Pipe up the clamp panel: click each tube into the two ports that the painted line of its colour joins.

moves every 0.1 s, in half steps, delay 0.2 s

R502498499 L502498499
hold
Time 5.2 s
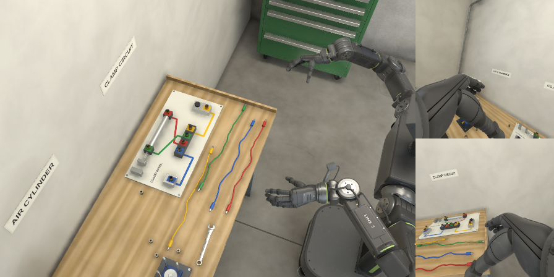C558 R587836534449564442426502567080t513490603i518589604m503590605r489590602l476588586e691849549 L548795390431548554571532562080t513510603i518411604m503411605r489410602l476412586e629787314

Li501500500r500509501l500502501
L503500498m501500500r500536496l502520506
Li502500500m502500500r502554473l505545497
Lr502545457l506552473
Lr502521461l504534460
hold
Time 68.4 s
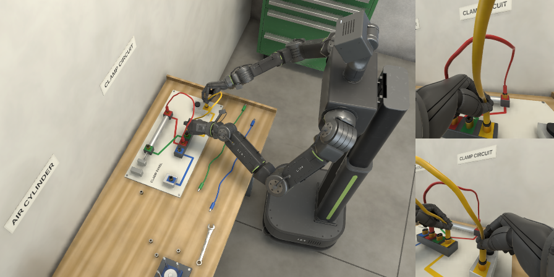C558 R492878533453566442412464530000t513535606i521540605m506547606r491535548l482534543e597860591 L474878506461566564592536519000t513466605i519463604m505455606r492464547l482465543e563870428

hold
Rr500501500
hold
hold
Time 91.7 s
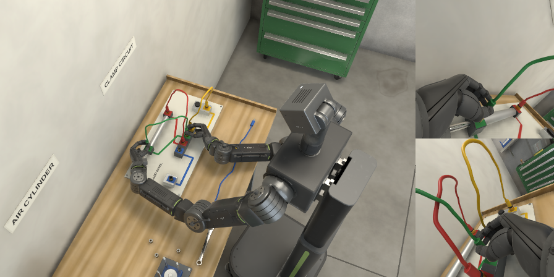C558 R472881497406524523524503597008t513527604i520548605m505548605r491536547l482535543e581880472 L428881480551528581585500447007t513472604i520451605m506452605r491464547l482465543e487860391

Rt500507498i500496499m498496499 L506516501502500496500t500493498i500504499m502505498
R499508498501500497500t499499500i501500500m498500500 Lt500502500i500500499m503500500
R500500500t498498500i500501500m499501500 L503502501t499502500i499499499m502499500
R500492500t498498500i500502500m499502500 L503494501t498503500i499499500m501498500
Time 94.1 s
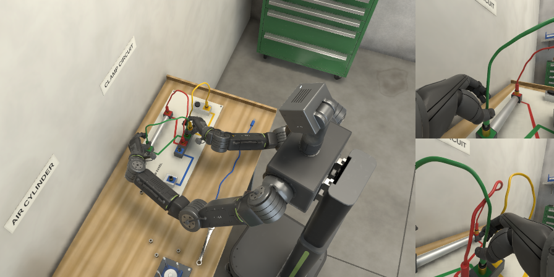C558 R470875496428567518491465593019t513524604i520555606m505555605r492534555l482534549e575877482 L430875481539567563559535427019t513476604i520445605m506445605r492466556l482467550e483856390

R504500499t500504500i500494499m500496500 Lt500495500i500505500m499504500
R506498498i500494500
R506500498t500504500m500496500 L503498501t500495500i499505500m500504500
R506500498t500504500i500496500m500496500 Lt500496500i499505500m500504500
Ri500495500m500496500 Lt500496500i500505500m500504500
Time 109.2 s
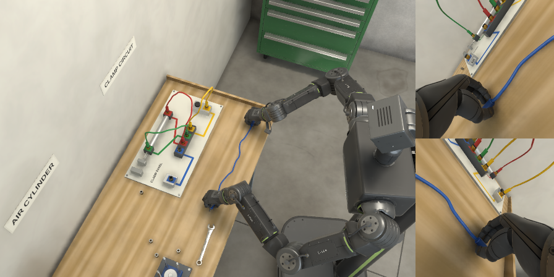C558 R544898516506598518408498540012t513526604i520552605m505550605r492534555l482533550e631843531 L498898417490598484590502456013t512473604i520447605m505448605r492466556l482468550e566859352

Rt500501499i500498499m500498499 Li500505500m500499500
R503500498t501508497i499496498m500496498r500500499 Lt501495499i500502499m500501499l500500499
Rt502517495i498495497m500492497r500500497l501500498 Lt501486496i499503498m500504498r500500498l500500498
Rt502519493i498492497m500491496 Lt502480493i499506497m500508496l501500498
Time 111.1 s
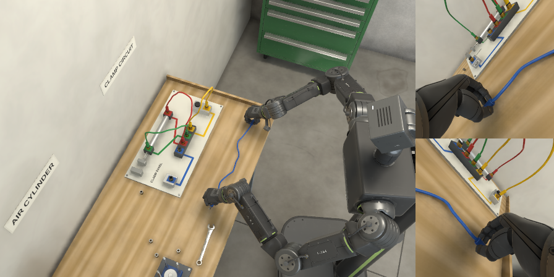C558 R542891513504600509411499546008t513528604i520549605m506548605r491534548l482535543e630842531 L498891418496600492590500457008t513471604i520450605m506450605r492465548l482466543e565857350

R480460467468522521500e495492503 L504460502533496485500
R480462467470522523500e495492503 L504462502535496484500
R480462467470522523500 L503462501536496485500
R482462466471522525500 L502462503536496485500
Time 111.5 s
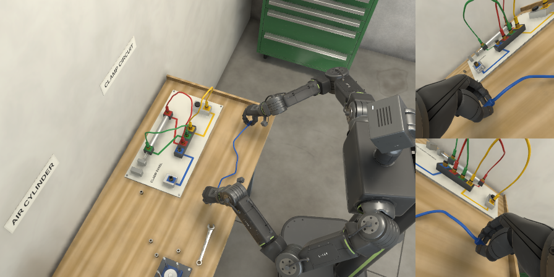C558 R538885508494599492418500557008t513528604i520549605m506548605r491535547l482536543e630842531 L498884420505599510591500459008t513471604i520450605m506450605r492465548l482466543e565856348

R482462466472524526500 L502462503534496487500
R482462466472524526500 L502464503534496487500
R482462466475522527500t501516494i499493497m498490495r500501500 L504464502536496485500
R483464468476520526500 L504464502534496487500
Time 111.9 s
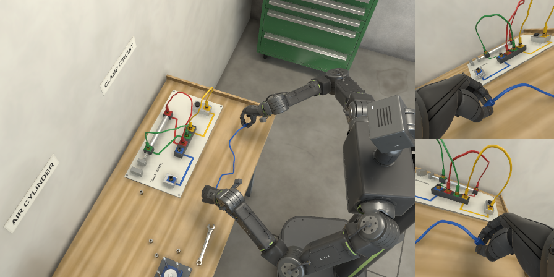C558 R534877501474593474428499569008t513528604i520549605m506548605r491535547l482536543e630846529 L499877421514593534592500461008t512471604i520450605m506450605r492465548l482466543e566857346

R484470470481520525500 L504468502530498487500
R488476475483516521500m500492496 L502474503525498490500
R492482481488512515500 L501482502517498493500
R497488488492506510500 L502488499511498495500
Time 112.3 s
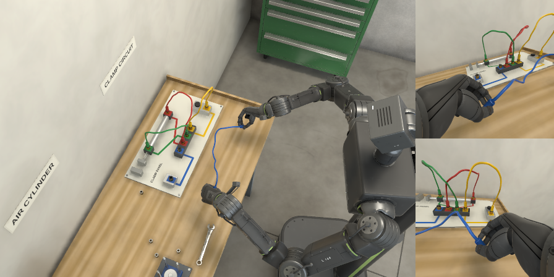C558 R530871495456583466438500578008t514528604i520550605m504547605r492536547l482536543e630853524 L499870423521583552593500463008t513471604i520450605m506451605r492465548l482466543e567859346

hold
hold
hold
hold
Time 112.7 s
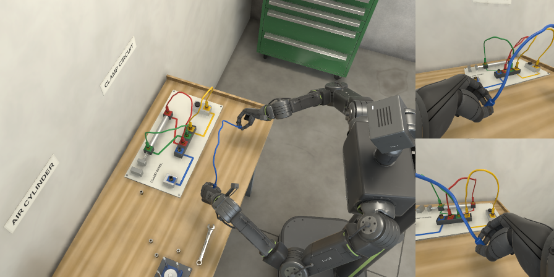C558 R528869493450579464441500581008t514528604i520550605m505548605r492536547l482536543e630855523 L499868423523578558593500464008t513471604i520450605m506451605r492465548l482466543e568859346

hold
hold
Rt499516494 B501500499
B508503496
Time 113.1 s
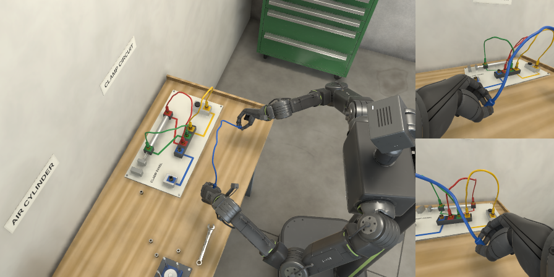C558 R528869493450579464441500581008t514528604i520550605m505548605r492536547l482536543e630855523 L499868423523578558593500464008t513471604i520450605m506451605r492465548l482466543e568859346

B519508491
B530513485
B540517481
B547519478
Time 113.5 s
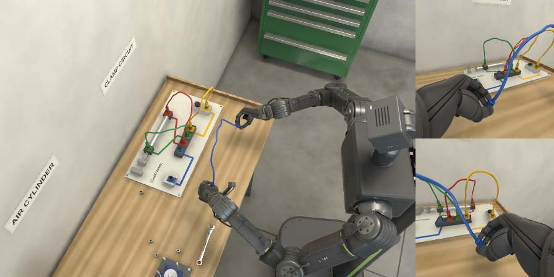C558 R526868494449579465442500582008t513528604i520550605m505548605r492536547l482536543e628855522 L495868425523579557593500462008t513471604i520450605m506451605r492465548l482466543e563859346

B550520476
B549519476
B545518478
B537515481
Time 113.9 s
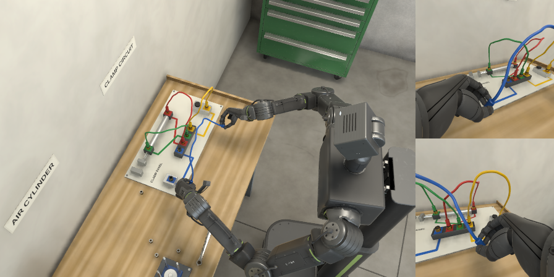C558 R509869495448579468448500586008t513528604i520550605m505548605r492536547l482536543e615855517 L473869428528578556590499456008t513471604i520450605m506451605r492465548l482466543e539859345

B527511486
B515506493
hold
Lm499509496r500499499l500499499
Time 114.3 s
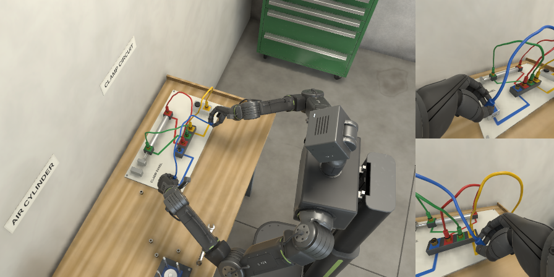C558 R498869498446579471453500588008t513528604i520550605m505548605r492536547l482536543e604855514 L459869432531578554587499451008t513471604i520450605m506451605r492465548l482466543e518859346

hold
hold
L494504499500500500500
hold
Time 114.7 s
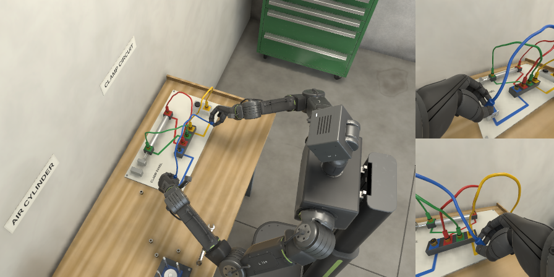C558 R499869498446579471453500588008t513528604i520550605m505548605r492536547l482536543e603855513 L460868433530579554587500451008t513471604i520450605m505451605r492465547l482465542e517859347

hold
hold
hold
hold
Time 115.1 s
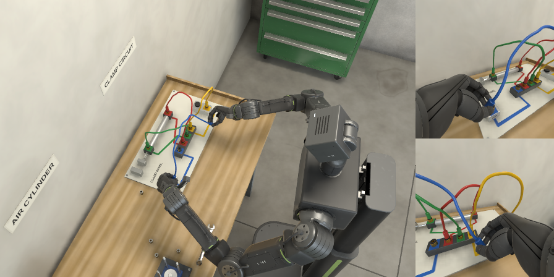C558 R498869498446579471453500588008t513528604i520550605m505548605r492536547l482536543e603855513 L460869433530579554587500451008t513471604i520450605m505451605r492465547l482465542e517859347

hold
R496500493499502503500 L500500500504498499500
R491500489498506508500 L500500500508494497500
R483500482497512514500 L500500500514490496500
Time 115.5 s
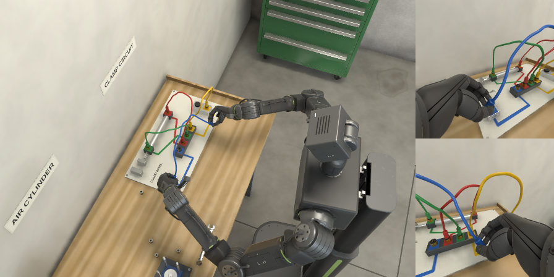C558 R498869498445579471453500588008t513528604i520550605m505548605r492536547l482536543e603855513 L459869433530578554588500452008t513471604i520450605m505451605r492465547l482465542e517859347

R476502475496518519500 L499502503518486495500
R467504469495522525500 L496504505524482493500
R461504464494526531500i499493498m500491495 L494506506529478493500
R457504461492528532500 L496506508530476492500
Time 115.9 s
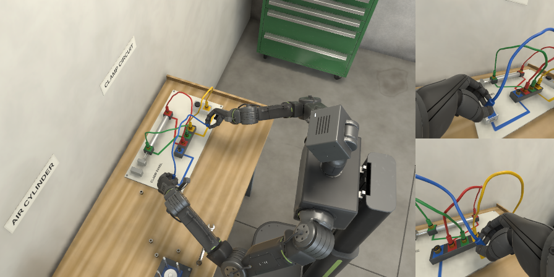C558 R494869495437573474460498592008t513528604i520550605m505548605r492536547l482536543e601860509 L459869434528573563591501457008t513471604i520450605m505451605r492465547l482465542e519861347

R458506459492528532500 L498506508532476490500
R456506460493528533500e461550413 L498506508532476490500e532526505
R456506460493530533500e460544411 L497506509532476490500e525520498
R456504460493530533500e459538410 L497506509530476492500e523514494
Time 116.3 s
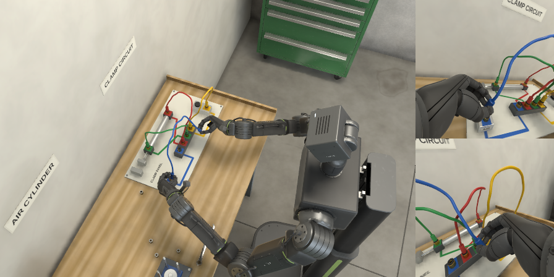C558 R485870488418556485479496598008t513528604i520550605m506548605r492536547l482536543e594874491 L458870436521555581596503474008t513471604i520450605m505451605r492465547l482465542e527868348

R455506458493530533500e455530408 L497508509530476492500e522514497
R452510457496530529500 L497512509529476493500e524516503
R452516457497530528500 L499516513527476494500e526518509
R452520465498528523500 L499520513524476496500e526518514
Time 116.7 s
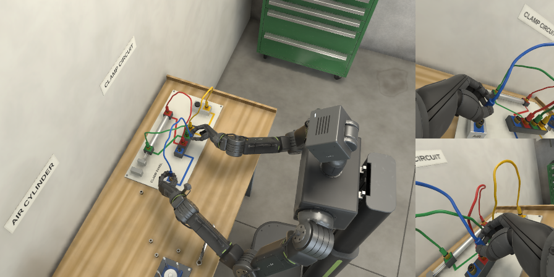C558 R477871482408540498497498600008t513528604i520550605m506548605r492536547l482536543e588879478 L456871438511540591599501487008t513471604i520450605m505451605r492465547l482465542e530870348

R457524471499524520500 L499524510519478499500e526514517
R464524486499518513500 L500526507513484498500e521512517
R473522496500512507500 L502524506507490500500e517508515
R485518503 L502518503503494501500e509506511
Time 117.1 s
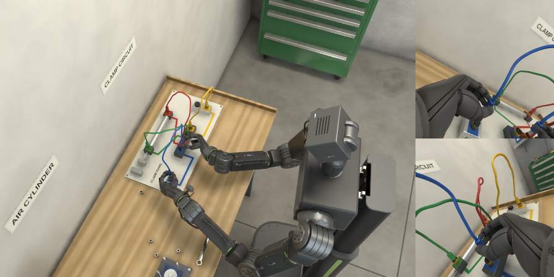C558 R468874477405527513514500599008t513528604i520550605m506548605r492536547l482536543e579881464 L455874440499527596600500501008t513471604i520450605m505451605r492465547l482465542e535873349

R493510507501504502500 L502510503
R499506506 L503504501
R501502502500500500500
hold
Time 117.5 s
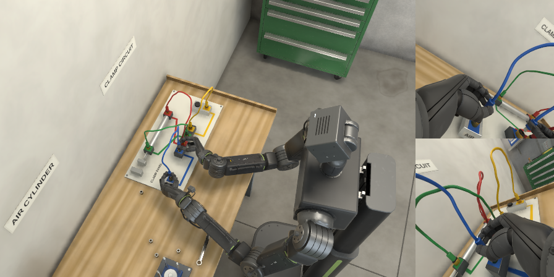C558 R464878477405524518518500598008t513528604i520550605m506548605r492536547l482536543e574880461 L455877441496524597600500505008t513471604i520450605m505451605r492465547l482465542e537875351

R503498501
hold
Ri500494498m498490495
hold
L503498501
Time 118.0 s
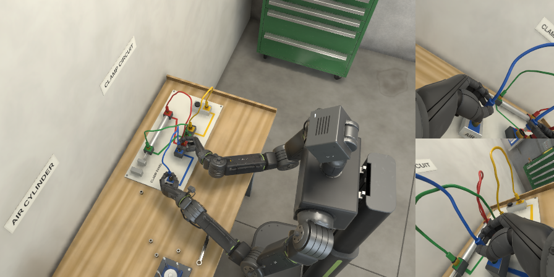C558 R464878477405525517518500598008t513528604i520550605m506548605r492536547l482536543e574880461 L455877441495524597600500505008t513471604i520450605m505451605r492465547l482465542e537875351

hold
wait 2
R503502501 L503500501497500499500
R502504503 L504504502493500497500
R502506503 L504506502492500496500
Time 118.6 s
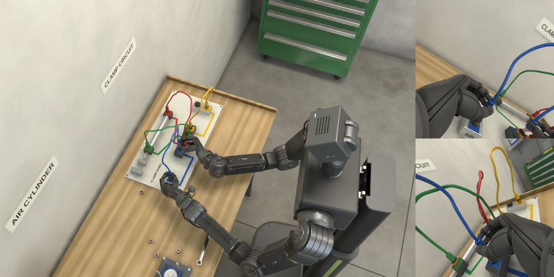C558 R464878478405525517518500598008t512528604i521549605m504548605r492536547l482536543e574880461 L455877441496525597600500505008t513471604i520450605m505451605r492465547l482465542e537875352

R502508503 L504508502492500496500
R501510502 L503510501
R502512499 L503512501
R502510499 L503512501
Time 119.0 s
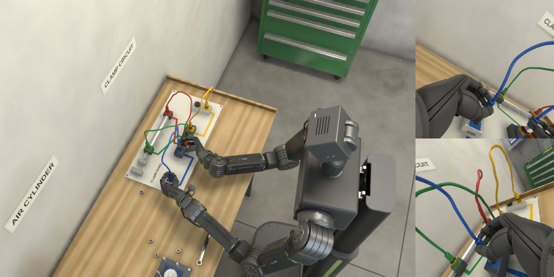C558 R465879478405525517518500598008t512528604i521549605m504548605r492536547l482536543e575880462 L455879442496529596600497505008t513471604i520450605m505451605r492465547l482465542e538875353

R502506499 L503508501t500484494i499507498m499509495r499499500
R502504499
hold
hold
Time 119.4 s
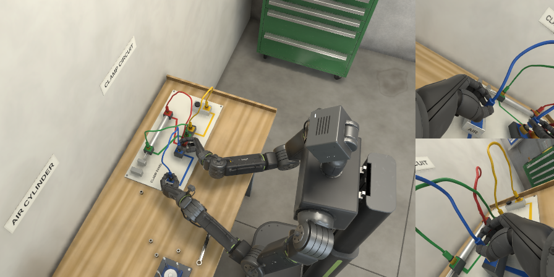C558 R465881478405524517518500598008t512528604i521549605m504548604r492536547l482536543e575880462 L455880442496529596600498505008t514471604i520450605m505451605r492464547l482465542e538875353

L503506501
L503508501
L503510501
L503510501
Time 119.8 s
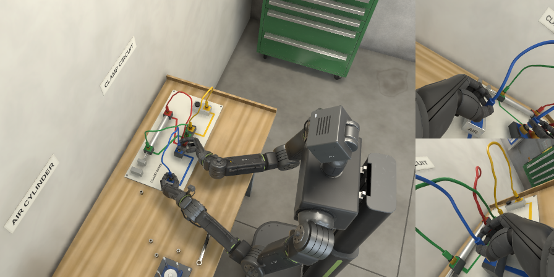C558 R465881478405524517518500598008t513528604i521550605m504548604r492536547l482536543e575880462 L455881442496529596600498505008t514471604i520449605m505451604r491464547l482465542e537875353

L503510501t498486495i498509497m500508496
hold
Rt501516494i498493498m501491496
Lt496486495
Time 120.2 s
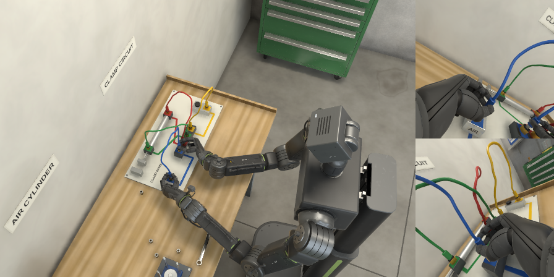C558 R465881478405524517518500598008t512528604i521550605m504548604r492536547l482536543e575880462 L455881442496529596600498505007t515470604i521449605m505451604r491464547l482465542e537875353

hold
Rt501519493i498491497m499489495 Lt496483493i498511496m499509496
R500504500t502525489i497488495m498486492 L504510499498500501500t497476489i497514494m499512494
R500508500499500498500t502526488i497487495m498485492 L506514501499500503500i497515494m499513494
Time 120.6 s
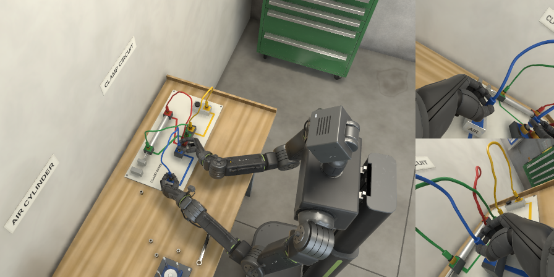C558 R465881478405524517518500598008t513528604i521550605m506548605r492536547l482536543e575880462 L455881442496529596600498505007t515470604i521449605m505451604r491464547l482465542e537875353

R498512501499500496500t502527488i497486495 L504516502502500506500t499475488m500514493
R497516499498500494500t501520492i497490496m499488494 L504520502503502508500t499481492i498511496m500511495
R498514501t499507498i499497499m497495498 Lt500493498i499503499m500504498
R498508501t499500500i500501500m497500500 L501512502501500504500t499500500i500499500m498500500
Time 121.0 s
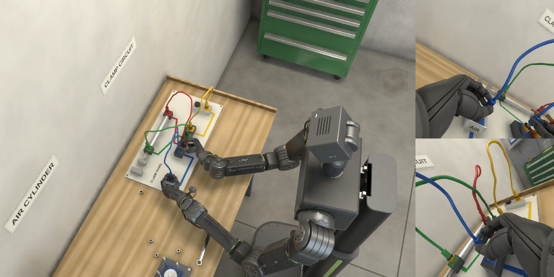C558 R465882478405526517518500598007t514529604i521549605m508548605r492536547l482536543e575880461 L456883442495528596600501505007t514470604i520450605m507451604r491464547l482465542e538875352

R499502503t499499500i500502500m498501500 L502504503t499501500i500499500m499499500
R501494502499500498500t498498500i500502500m499502500 L501494502t499502500i500498500m499498500
R503488501t499498500i500503500m499503500 L503488501t499502500i500498500m499497500
R503488501502500499500t499497500i500503500m499504500 L503488501t499502500i500498500
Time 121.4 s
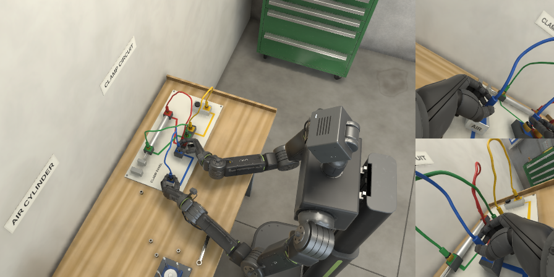C558 R464883478405528517518500598011t514527604i521551606m506550605r492536547l482536543e574880461 L455884442495527596600503505011t514472604i521448605m505449604r491464547l482465542e537875351

R502490499506498494500 L503488501494504506500
R500488500510494486500t500499500m500503500 L501488502488506511500t500501500
R500486500514490478500 L502486503480510516500
R498484501518486473500 L502484506475512520500
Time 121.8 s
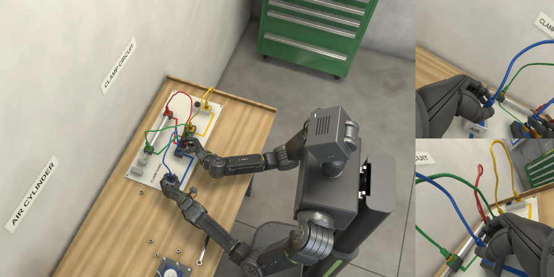C558 R464881478406530517517498599016t513524604i521554606m505552604r492536547l482536543e574880461 L456882442495529596600505503015t513474604i521446605m505447605r491464547l482465542e537875351

R497482502520486469500m501503501 L502482506472514523500
R496480501522486468500m501504501 L502480506471514525500t500501500r500500501l500500501
R496482501522484468500 L502480506471516525500m500499500r500502503l500501503
R497484499522484468500i500501500r500499503l500499501 L502480506471516522500t500502500i499499500r500501503l501503503
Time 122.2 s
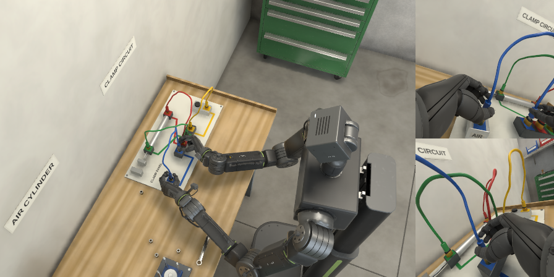C558 R464879478411544514508485599017t513524604i521554606m505553605r492536547l482536543e574879464 L456880443498543590598517494015t513474604i521446605m504447605r491464547l482465542e533872349

R496482498522484468500i499501500l501498503 L502480506471514522500m501499501r500501505l500501503
R496482498520486469500t499499500r500498504l501497504 L502482506472514523500m501499501l501502503
R497484499517488474500m500502501r500499505l500499504e480488523 L503484505477512520500r500500503
R497488499513490479500 L502488503481510515500t499500500l501501502
